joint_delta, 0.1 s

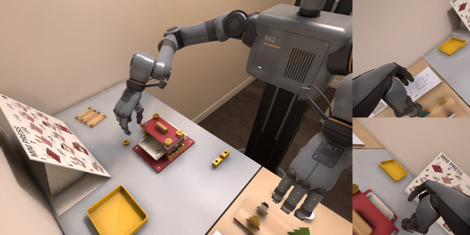R joints 25 69 -27 116 51 -66 37, 593 -291 133, 1 -1 -100, 99 14 0, 28, tips 16 16 123, 26 77 125, 6 44 74, -13 40 66. L joints 74 91 -59 114 -100 67 -134, 535 217 256, 0 -1 -100, -100 0 0, 58, tips 17 -10 124, 27 -84 125, 6 -84 124, -16 -85 121. Torso joints 669. Base. Camera 848 213 666, -50 -53 -68, -71 71 -3

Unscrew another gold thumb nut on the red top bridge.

R529467471561417398656500t500500500i500500500m500500500r500500500 L500500500499500500500501t500500500i500500500m500501500r500500500 B500500500
